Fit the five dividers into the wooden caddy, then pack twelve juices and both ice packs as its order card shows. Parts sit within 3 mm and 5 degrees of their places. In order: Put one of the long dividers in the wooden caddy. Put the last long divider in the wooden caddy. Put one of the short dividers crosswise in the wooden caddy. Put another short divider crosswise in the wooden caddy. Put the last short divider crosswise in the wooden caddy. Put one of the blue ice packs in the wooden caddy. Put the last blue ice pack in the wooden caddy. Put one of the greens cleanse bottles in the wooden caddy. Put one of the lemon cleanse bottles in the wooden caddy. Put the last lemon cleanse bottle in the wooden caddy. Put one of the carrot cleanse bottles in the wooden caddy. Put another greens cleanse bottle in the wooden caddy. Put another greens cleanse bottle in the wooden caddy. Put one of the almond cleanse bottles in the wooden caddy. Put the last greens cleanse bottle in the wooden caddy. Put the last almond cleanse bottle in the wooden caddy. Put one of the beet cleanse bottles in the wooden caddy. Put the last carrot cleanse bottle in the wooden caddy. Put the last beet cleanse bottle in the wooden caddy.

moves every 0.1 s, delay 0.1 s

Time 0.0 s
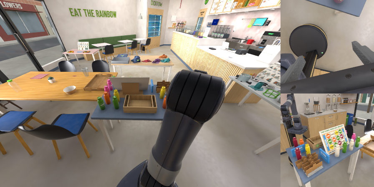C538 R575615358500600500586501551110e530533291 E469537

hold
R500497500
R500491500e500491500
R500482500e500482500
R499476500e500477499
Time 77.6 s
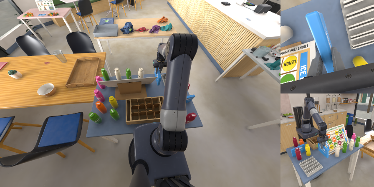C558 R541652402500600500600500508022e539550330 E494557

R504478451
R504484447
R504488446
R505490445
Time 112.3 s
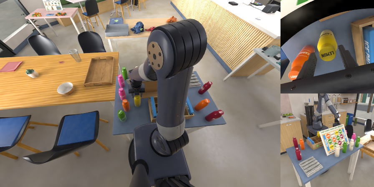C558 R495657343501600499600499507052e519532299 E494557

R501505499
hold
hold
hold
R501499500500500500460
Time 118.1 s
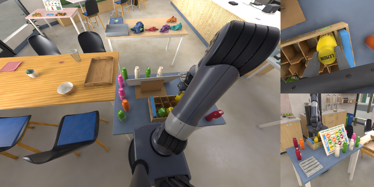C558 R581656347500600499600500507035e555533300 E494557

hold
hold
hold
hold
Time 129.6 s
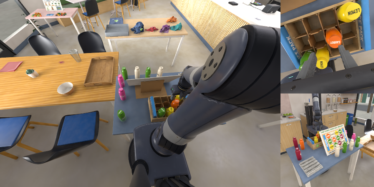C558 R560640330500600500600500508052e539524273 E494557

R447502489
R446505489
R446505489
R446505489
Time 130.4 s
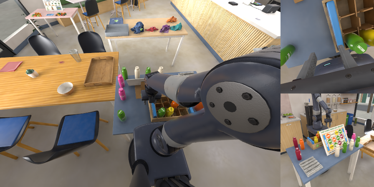C558 R514642320501600499600499508052e537524266 E494557

R446506489
R445506488
R446506488
R447505489
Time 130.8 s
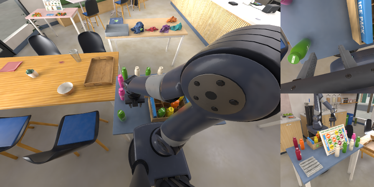C558 R491644315501600499600499508052e530524273 E494557

R449505490
R460505492
R473504494
R487502497
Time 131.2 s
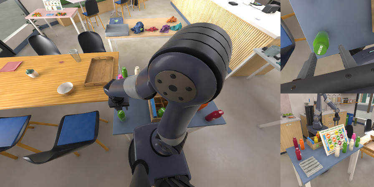C558 R469646311501600499600499508052e517527279 E494557

hold
hold
hold
hold
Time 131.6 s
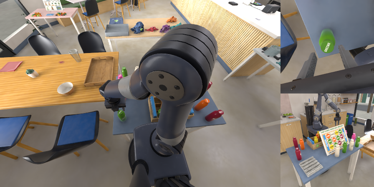C558 R467646310501600499600500508052e516527280 E494557

hold
R502499501
hold
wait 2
R501511499
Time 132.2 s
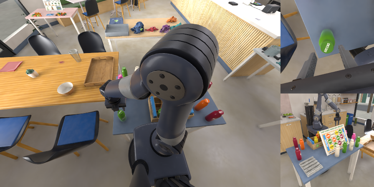C558 R467646311500600499600500508052e517527280 E494557

R501521498
R501526499
R501524500
R501518500
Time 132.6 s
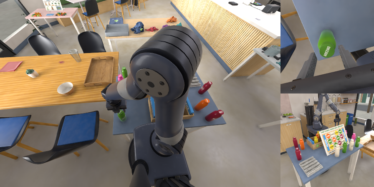C558 R467654310501600499600499508052e511529283 E494557

R501511499
hold
R501501500
hold
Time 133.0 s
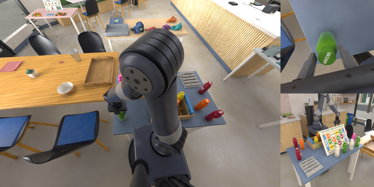C558 R467659310501600499600500508052e507531286 E494557

hold
R501499500500500500460
R501499500500500500460
R501499500500500500460
R501500500500500500461
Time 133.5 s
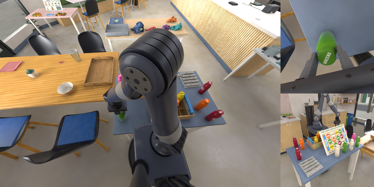C558 R467659310501600499600500508038e507531285 E494557

R502501500
hold
hold
hold
R502490500
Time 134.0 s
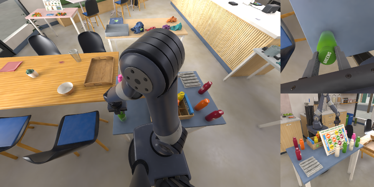C558 R467659310500600499600500508035e507531286 E494557

R505478501
R513463503
R522455505
R532456507
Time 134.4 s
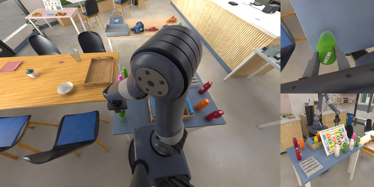C558 R470650311501600499600499508035e515528281 E494557

R539463509
R545469510
R548473511
R550477511
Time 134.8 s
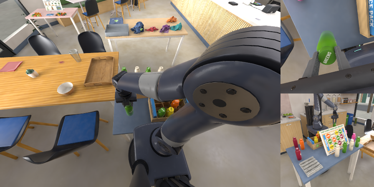C558 R485634314500600499600500508035e534524269 E494557

R551480511
R552482512
R552482512
R552482512
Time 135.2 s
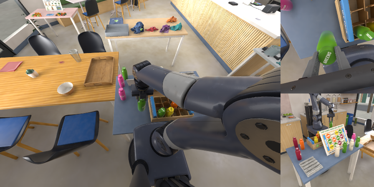C558 R509624320500600499600501508035e542525253 E494557

R552482512
R553484513
R553487513
R553495512
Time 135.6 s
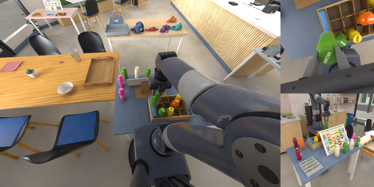C558 R529618324499600499600501508035e539526249 E494557

R553504512
R543521510
R531534507
R517533504
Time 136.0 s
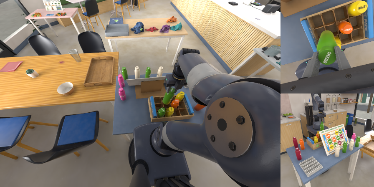C558 R549620329499600499600501508035e534525256 E494557

R506524501
R501513500
hold
hold
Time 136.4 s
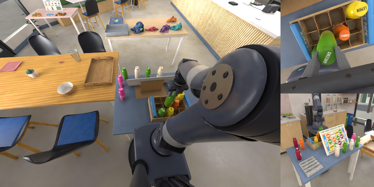C558 R554631330500600499600500508035e536524264 E494557

hold
R500503499
R500509498
R500518499
R500524500
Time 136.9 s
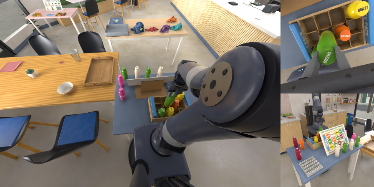C558 R553633330500600499600500508035e536524265 E494557

R500527500
R501527499
R501526499
R500525499
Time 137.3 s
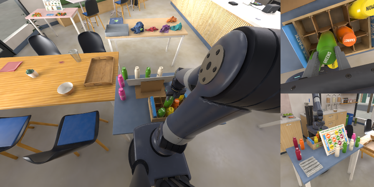C558 R554645330500600499600500508035e539524275 E494557

R500521500
R500516500
R500511499
R500507499501500500514
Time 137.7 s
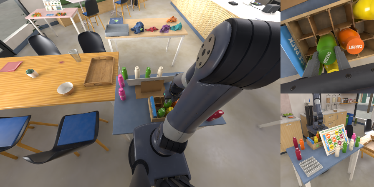C558 R554656330500600499600500508035e542526286 E494557

hold
R500500500
R500500500
hold
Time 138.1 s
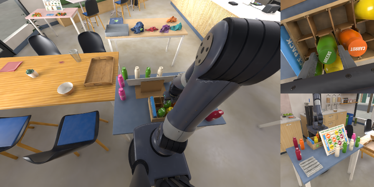C558 R554657330500600500600500508049e542527287 E494557

hold
R500488499
R500475500500500500503
R500461500
R500452501
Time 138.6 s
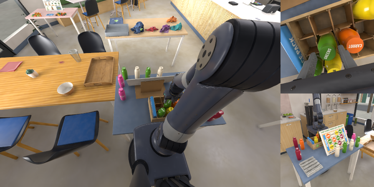C558 R553651330500600500600500508052e540525281 E494557

R498447507
R496449516
R491458529
R487469540499500501500
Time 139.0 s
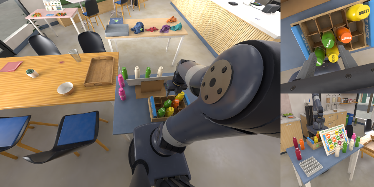C558 R552630333500600501600500508052e536524265 E494557

R484480548
R483488552
R483494553500500500500
R483498553
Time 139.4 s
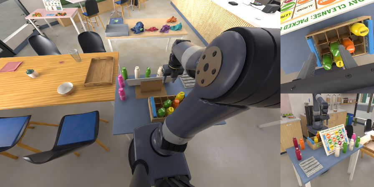C558 R545619355500600499600500508052e538525282 E494557

R483500552
R483501552
R483501552
R482500552
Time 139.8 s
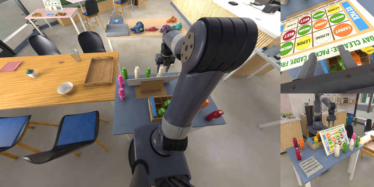C558 R538619375500600499600500508052e537529297 E494557

R483501552
R483503552
R483508551
R483513549
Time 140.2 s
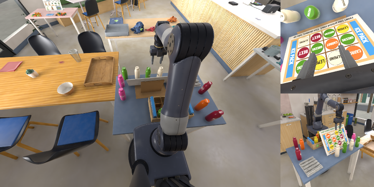C558 R531620398500600499600500508052e535539317 E494557

R485522545
R488532539
R492543525
R496547513
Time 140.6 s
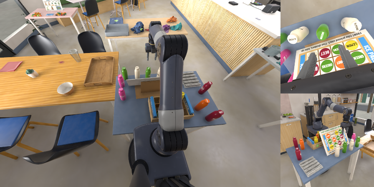C558 R524629417500600499600500508052e531556335 E494557

R499539504
R501526500
R501512498
hold
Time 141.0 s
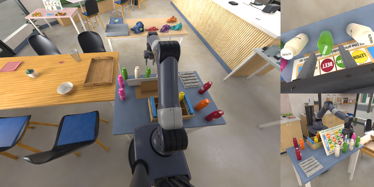C558 R522646421500600499600500508052e530563341 E494557

hold
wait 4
R500499498
hold
hold
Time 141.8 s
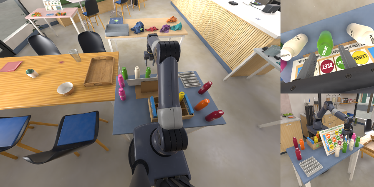C558 R523647421500600500600500508052e530563341 E494557

hold
R497508497
R493517494
R495523495
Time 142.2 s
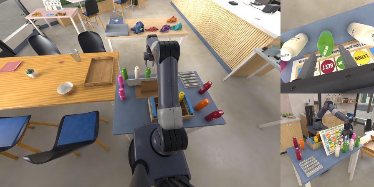C558 R521649420500600499600500508052e530563341 E494557

R499523498
R500518499
R500510499
R500504499
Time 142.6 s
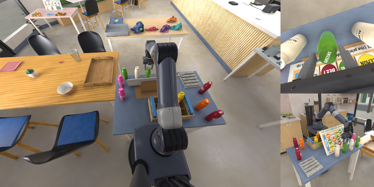C558 R520658419500600499600500508052e529566342 E494557

hold
hold
hold
R501499499500500500460
R501499499500500500460
R501499499500500500460
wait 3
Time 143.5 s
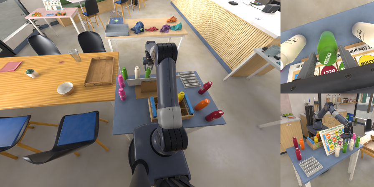C558 R521659419500600499600500508052e529566343 E494557

R500500499500500500460
R500500499500500500461
hold
hold
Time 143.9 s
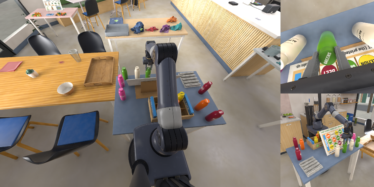C558 R520658419500600499600500508035e529566343 E494557

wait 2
R501490497
R503477495
R507460490
R512451484
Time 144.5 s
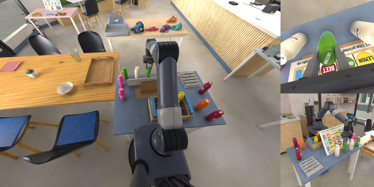C558 R521652418500600499600500508035e529564341 E494557

R517449478
R519453474
R520455473
R520455472
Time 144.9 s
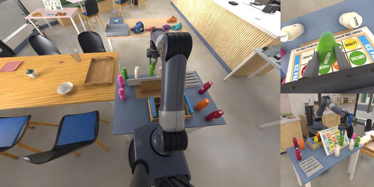C558 R529630407500600499600500508035e534547327 E494557

R521455472
R521455472
R521455472
R520455471
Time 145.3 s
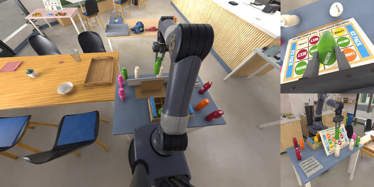C558 R537613397500600499600500508035e537539316 E494557

R521454471
R520455472
R521455472
R522457470
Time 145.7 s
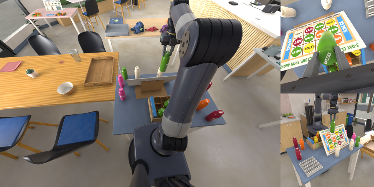C558 R547592383500600499600500508035e540530300 E494557

R525464466
R528472462500501500500
R531485458
R532497456
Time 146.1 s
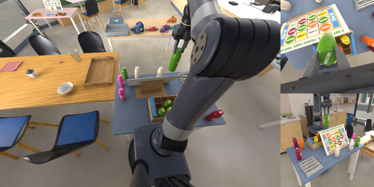C558 R558580367499600500600501507035e541526285 E494557

R531511457
R528522461
R525531465
R523536468
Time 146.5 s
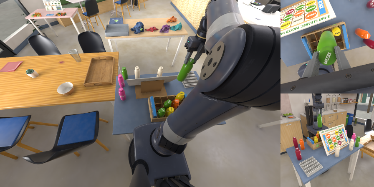C558 R569587352499600500600501507035e540524275 E494557

R522539470
R521541470
R519543473
R516545478
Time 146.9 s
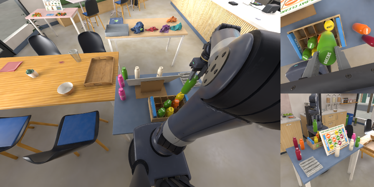C558 R579608338499600500600501507035e538524270 E494557

R511548484
R507548490
R504538494
R501525497
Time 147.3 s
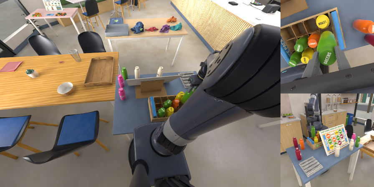C558 R583626333500600500600500507035e541524274 E494557

R500512499
hold
hold
hold
hold
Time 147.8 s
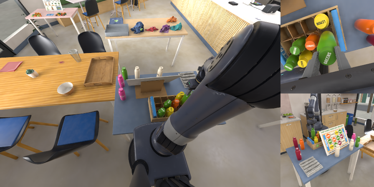C558 R583631333500600500600500507035e544525277 E494557

hold
R500499501
hold
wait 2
R499503499
